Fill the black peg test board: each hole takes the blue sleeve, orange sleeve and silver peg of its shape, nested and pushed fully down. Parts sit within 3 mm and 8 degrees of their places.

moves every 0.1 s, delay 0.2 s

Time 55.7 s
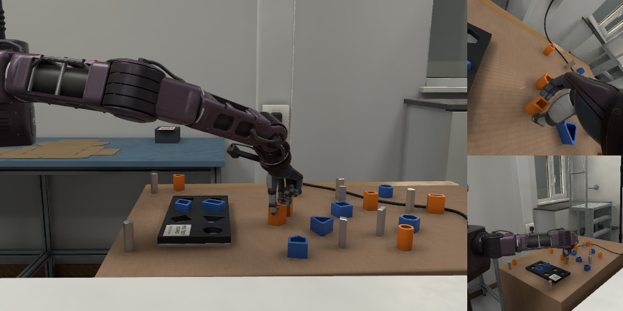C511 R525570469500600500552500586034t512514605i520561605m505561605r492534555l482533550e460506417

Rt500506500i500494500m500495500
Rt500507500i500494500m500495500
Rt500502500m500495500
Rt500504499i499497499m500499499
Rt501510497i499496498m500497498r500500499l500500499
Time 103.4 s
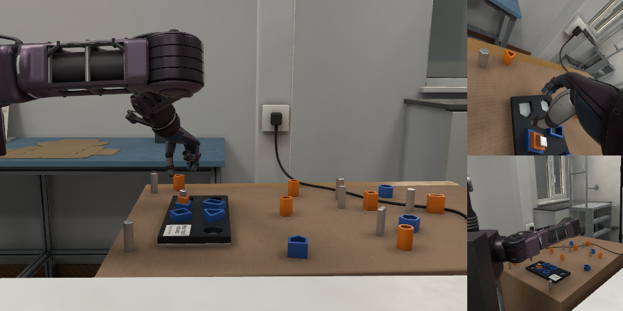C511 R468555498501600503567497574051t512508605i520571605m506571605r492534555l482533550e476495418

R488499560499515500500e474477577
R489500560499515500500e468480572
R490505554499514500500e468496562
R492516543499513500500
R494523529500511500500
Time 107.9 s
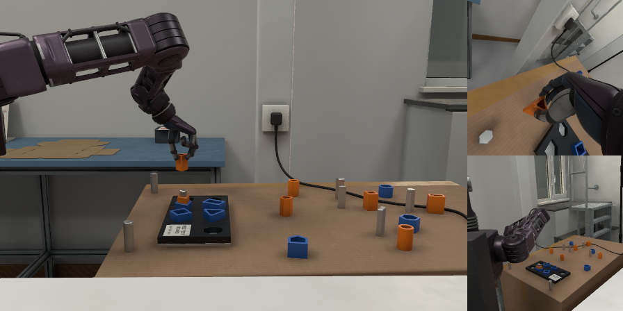C511 R467553526500600501591500541019t512521605i520557605m505548605r492534550l482534546e465482456

R521500442e514497443
R520500442e510498442
R520499443500501500500
R521499443500502500500
R521500443
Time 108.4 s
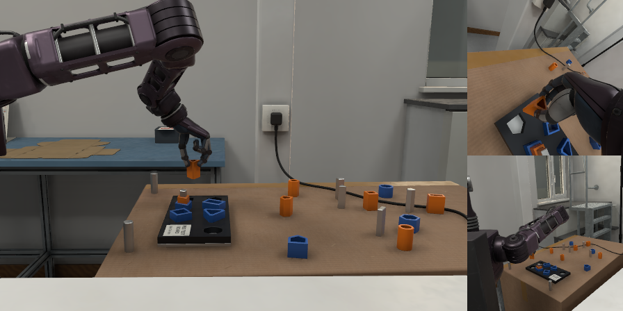C511 R477552499500600500592500539019t512521605i520557605m505548605r491535548l482535544e473481430

R521500443
R519504447499501500500
R517510454
R511516468e491525463
R506519483e495522480
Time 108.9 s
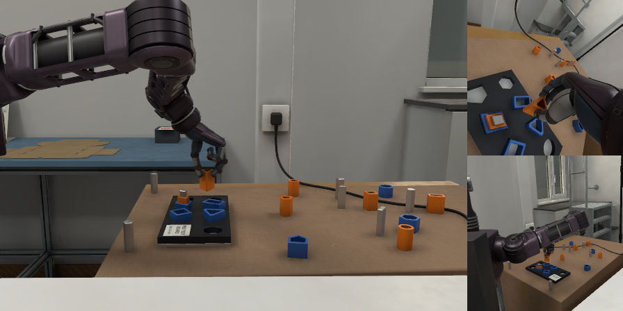C511 R488553470500600501593500537019t512521605i520557605m505548605r491535548l482535544e471488394

R502517494t501507499m501500500
R500509500500501499500t501506499i499494499r500500501l500500501
hold
Rl501499501
Rr500500501
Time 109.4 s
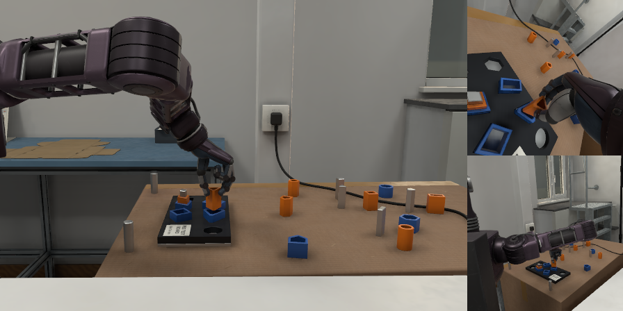C511 R490560463500600500593500537020t512521605i520557605m506549605r491535548l482535544e470494390

R499500500500501500500
R499500500500505500500
R499501499501509500500
R499501498501512500500
R499502498501512501500
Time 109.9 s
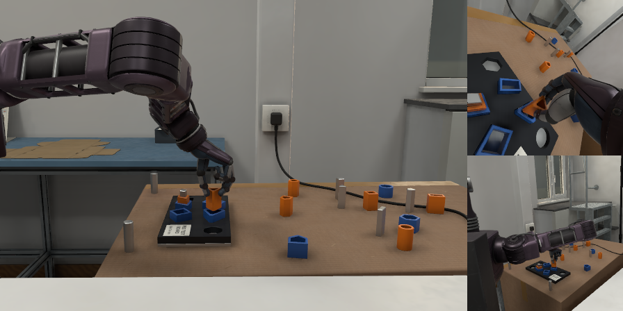C511 R490560463500600500594500533020t512521605i520557606m506549605r491535550l482534545e470494390

R499502499
R499504500500503500500
R498506500
R498508500
R499511500
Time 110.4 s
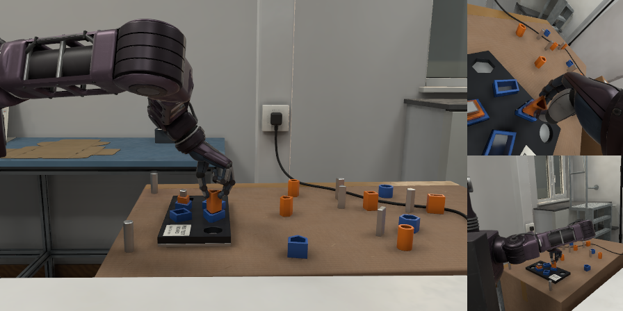C511 R490561463500600502598500521020t512521605i520557606m506549605r491535550l482534545e471494393

R499514500
R499515500
R499514501
R499509501
hold
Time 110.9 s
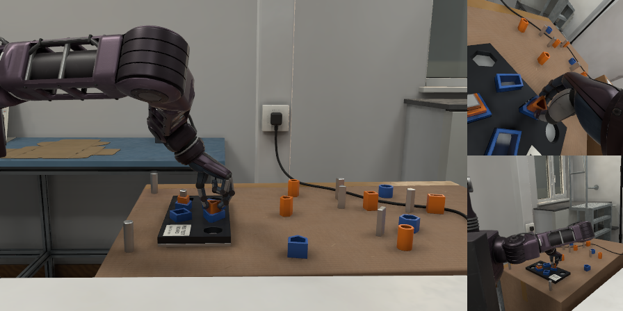C511 R490567463500600501598500521020t512521605i520557606m506549605r491535550l482534545e471496394

hold
Rt501508498m499500500
Rr500500499
Rt500504499i500497499
Rt500499500i500499500m501500500r500500501
Rt500498500i500502500m501502500r500500501
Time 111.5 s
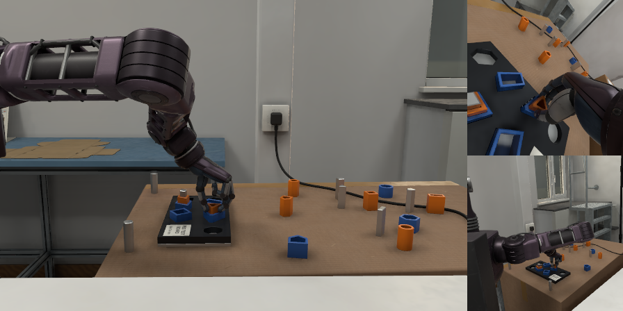C511 R490568463501600502598499521020t512521605i520557605m505549605r491535550l482534545e472497395

Rt500496500i500505500m501505500
Rt501491500i500511500m500517500r500500501l500500501
Rt501482499i500524499m500529499r500499502l500500502
Rt500487500i500519500m499528499r500499504l500500503
Rt500493500i500507500m499513500
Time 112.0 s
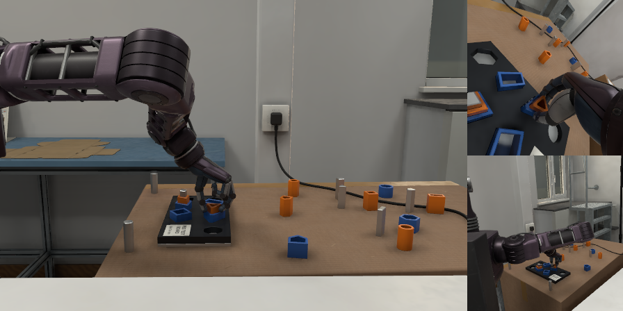C511 R490568463500600502598499521030t512516605i520562605m506555605r492535550l482534545e472497395

Ri500498500m500500501
Ri500496500m500496501r500500502l500500501
R499494500
R500484500500498500500
R503476497500494500500e494490485
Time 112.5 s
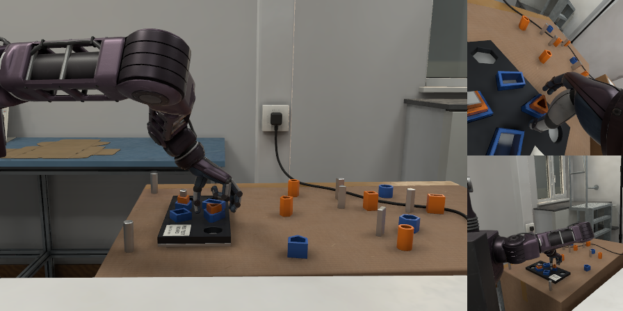C511 R490569463500600501598500521061t513503605i520576605m505577605r492534555l482534548e472497395

R509475492500487500500l500499501e489493473
R517481485500481500500e483503462
R524490479500478500500
R528496476500478500500
R529498476500478500500l501500500
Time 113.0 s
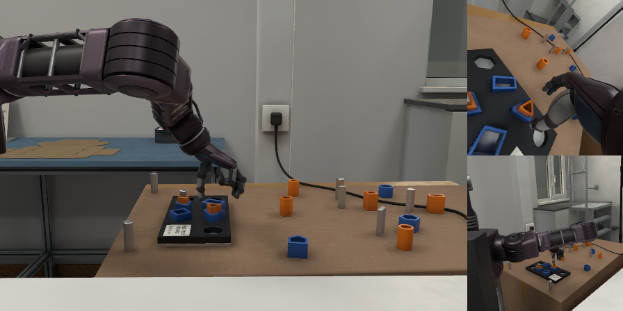C511 R493560460499600501594500535060t513503605i520576605m505576605r492534556l482533550e468495386

R529500476500477499500
R529499476500477499500
R529500475499477499500
R530499476499477499500
R530500476499477499500
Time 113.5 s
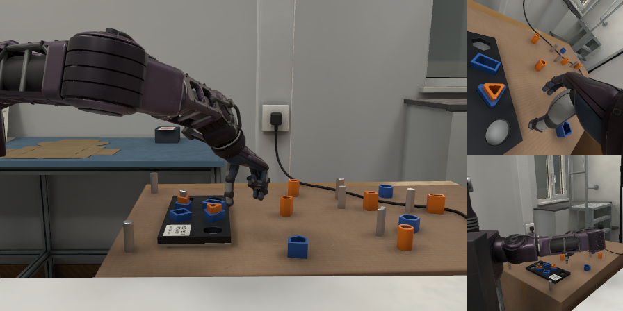C511 R507559448499600501575500566060t513503605i520576605m505576605r492534556l482533550e460500374

R530500476500477499500
R529501476500477499500
R528503476500477499500
R524508480500478499500
R519516485500479499500
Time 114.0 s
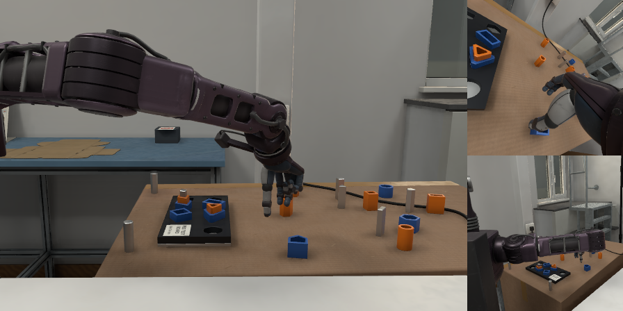C511 R521560436499600500547500588060t513503605i520576605m505576605r492534556l482533550e461500375

R512521491500482499500
R505520496500488499500
R501514499500493499500
R499507500
hold
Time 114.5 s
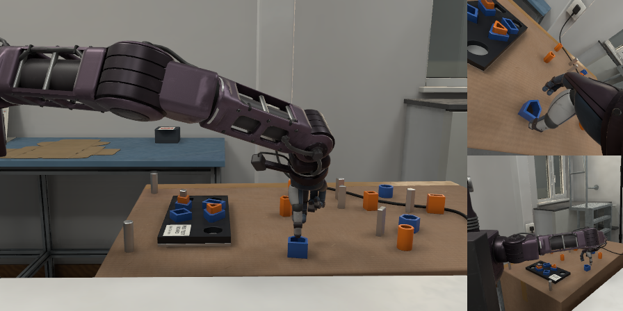C511 R529567429500600501518499598060t513503605i520576605m505576605r492534556l482533550e468502386

hold
hold
hold
R498505501t500504500i500495500m500495500
R498510501499501500500
R498513501t500504500i500495500m500495500
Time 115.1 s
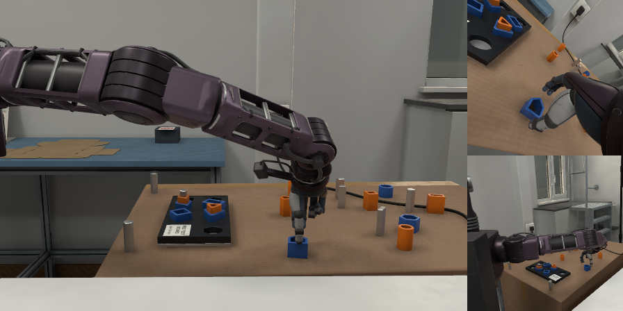C511 R529569429500600500516500599060t513503605i520575605m505576605r492534556l482533550e469503387

R498511500t500504500i500495500m500495500
R499507500500500500500t500504500i500495500m500495500
Rt500504500i500495500m500495500
Rt500504500i500495500m500495500
Rt500504500i500495500m500495500
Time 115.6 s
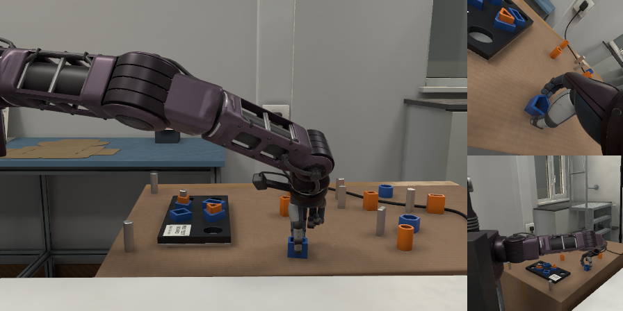C511 R529574429500600500517500599045t513509605i520567605m505567605r492534556l482533550e469505388

Rt500504500i500495500m500495500
Rt500504500i500495500m500495500
Rt500504500i500495500m500495500
R498498501t500500499i500501500m500495500
Rt500504499i500499499m500499499
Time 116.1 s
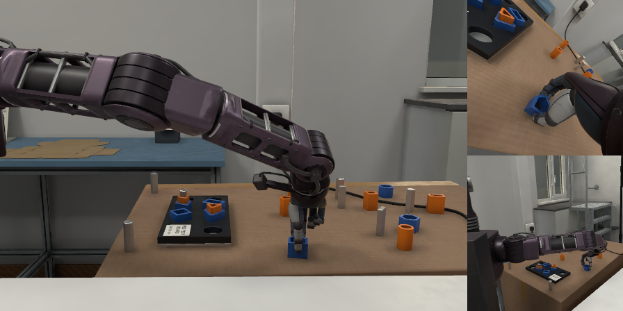C511 R529574429500600500517500599033t513514605i520560605m505560606r492534556l482533550e469505388

Rt500510498i499497499m500498498r500500498l500500499
Rt500511499l500500498
Rt501509499i500496500m500496499r500500497
Ri500495499l501500498
Rt501507499r500500498l501500498
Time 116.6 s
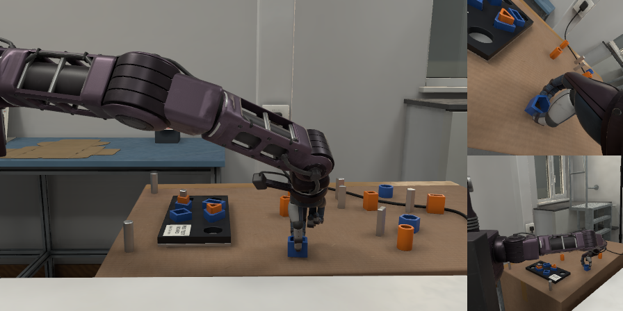C511 R529574430500600500517500599032t512516604i520560605m505559605r492534554l482533548e469505388

Rr500500498
R499493501500501500500t500507499r500500498l500500498
R499482501500503500500r500500498
R497468505500508500500r500500498
R493456511500515500500r500501498l500501499
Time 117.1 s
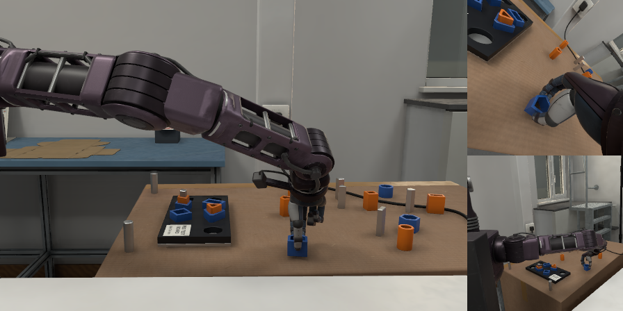C511 R529572430500600500517500598031t513515604i520559605m505559605r492534551l482533546e469505388

R486455522500520500500i499496500
R480461535500522500500t501508499
R474474545500522500500i499496499r500501499l500501499
R472486553500523500500
R470494555501523500500t500508499
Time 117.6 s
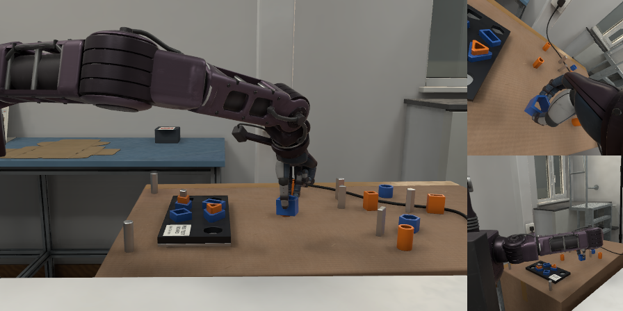C511 R524555439500600499542501591031t513515604i520559606m505559605r492535549l482534544e464499379

R469498556501523500500
R469499555501523500500
R470500555501523500500
R471500555501523500500
R470500555500523500500
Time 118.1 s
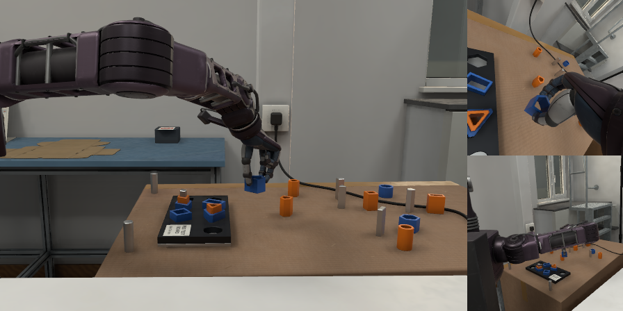C511 R510553467500600500574500567031t513515604i520559605m505559605r492535548l482535543e469494389

R469499555500523500500e514488563
R469499555500523500500
R471499553501522500500
R471500551500521500500e497486572
R475500543500518500500e491480566
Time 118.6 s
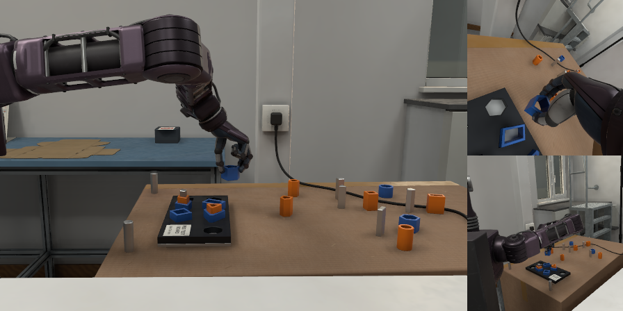C511 R498553490500600500592500539031t513515604i520559605m505559605r492535548l482535543e475490412

R482498531500514499500e489480550
R489498519500509500500e491487530
R494499508e495493514
hold
hold
